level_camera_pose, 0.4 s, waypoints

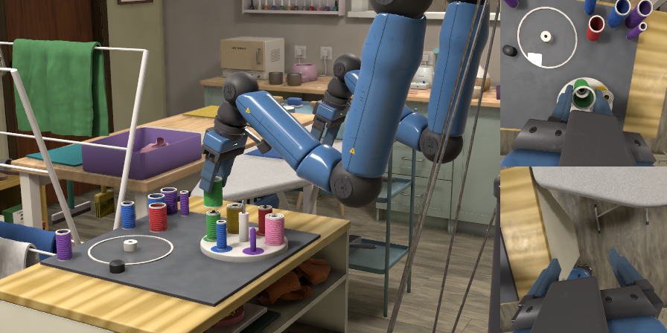R 177 460 2036, -30 94 18, 51 0 86, 94. L -86 453 1658, -28 94 20, 57 0 82, 40. Base. Camera 604, 0 24 97, 100 1 0
R544615759470594518551500586094 L479613665472594520557500582040 B500500500

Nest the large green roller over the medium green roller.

L479618664472594520557500582038
